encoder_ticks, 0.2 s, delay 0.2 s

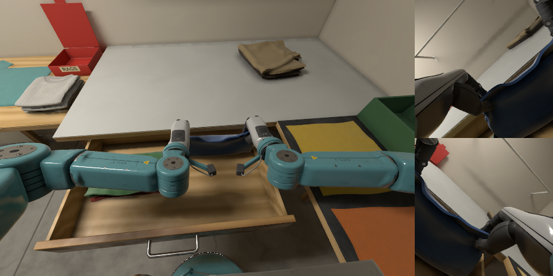R joints 64 50 -89 130 -15 -79 92, 515 -171 856, 53 0 -85, 85 0 53, 2, tips 17 33 125, 22 50 126, 7 51 126. L joints 73 22 -99 117 -10 -96 97, 520 36 856, 53 0 -85, -85 -1 -53, 2, tips 16 -33 126, 21 -49 125, 2 -50 125. Torso joints 242. Base. Head -5 52. Camera 170 -7 1288, 61 -5 -79, -9 -100 0
2775,2621,1031,3523,1872,1144,3100,2,17,33,125,22,50,126,7,51,126,2882,2299,926,3377,1939,955,3155,2,16,-33,126,21,-49,125,2,-50,125,242,0,0,2048,1990,2640

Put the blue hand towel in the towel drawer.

2731,2627,1011,3531,1811,1140,3120,0,19,70,107,18,25,113,5,38,118,2847,2295,899,3383,1891,935,3173,0,20,-73,106,18,-26,112,5,-39,118,242,0,0,2048,1990,2640
